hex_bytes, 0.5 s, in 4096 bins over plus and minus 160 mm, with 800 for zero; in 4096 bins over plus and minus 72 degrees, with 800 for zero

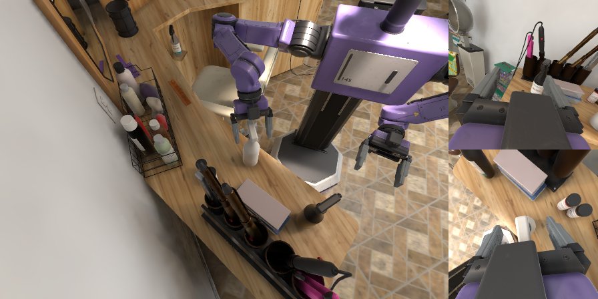R 58 633 377, 9 87 -49, -98 0 -18, 94. L 391 608 232, -50 0 -87, -87 0 50, 94. Camera 812, -5 89 46, 100 5 0

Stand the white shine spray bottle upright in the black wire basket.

7FD7FA8067F97FD805831800800800800800800000
